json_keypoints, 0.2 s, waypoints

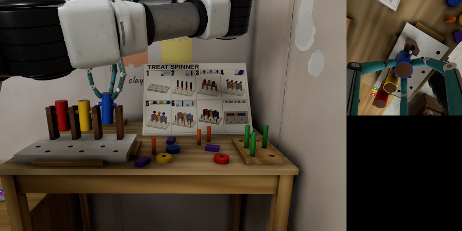R 419 -163 172, -2 12 -99, -100 -5 1, 33, tips 0 -23 199, 19 10 198, -21 11 199. Camera -298 -439 287, 97 9 -24, 9 -100 -1
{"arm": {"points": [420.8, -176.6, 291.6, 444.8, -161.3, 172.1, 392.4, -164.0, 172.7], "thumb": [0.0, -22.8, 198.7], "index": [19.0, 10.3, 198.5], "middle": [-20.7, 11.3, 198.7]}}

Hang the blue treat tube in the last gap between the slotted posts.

{"arm": {"points": [420.6, -168.6, 289.9, 437.5, -160.9, 169.8, 400.2, -162.8, 170.3], "thumb": [0.0, -12.0, 196.1], "index": [4.8, 1.6, 193.5], "middle": [-5.5, 2.5, 193.7]}}
